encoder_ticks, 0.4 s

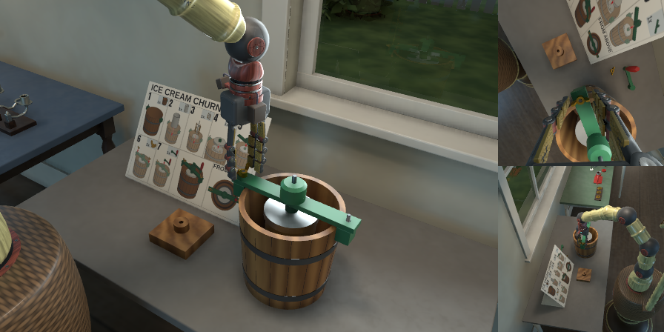R joints 35 5 37 87 0 51 77, 485 -312 265, 0 1 -100, 92 -38 0, 50. Torso joints 201. Base. Camera -210 -704 809, 73 40 -56, 49 -87 2
2442,2105,2471,3035,2052,2629,2930,50,201,0,0,2048

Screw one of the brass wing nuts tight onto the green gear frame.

2445,2104,2470,3039,2057,2626,2326,50,201,0,0,2048
